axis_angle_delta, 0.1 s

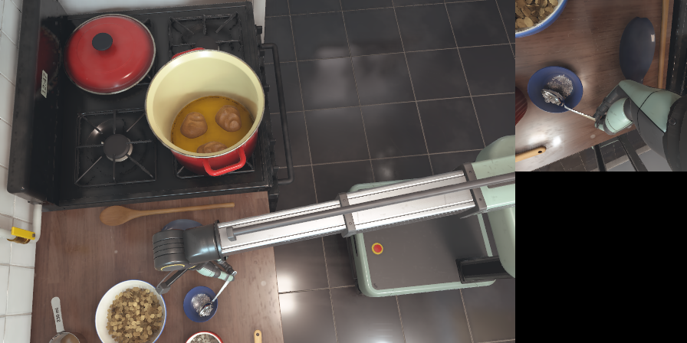R 799 130 38, -66 51 -54, 22 -56 -80, 0, tips 14 40 124, 23 51 126, 5 52 125, -11 43 56. Camera 739 177 1059, -4 -29 -96, -100 10 1

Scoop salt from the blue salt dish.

position: -0.6 0.9 -0.1; rotation: 0.43 0.45 -0.78 10.2; thumb: 0.3 1.7 -0.7; index: -0.2 -1.0 -0.4; middle: 0.0 -0.9 -0.5; ring: 0.0 0.0 0.0
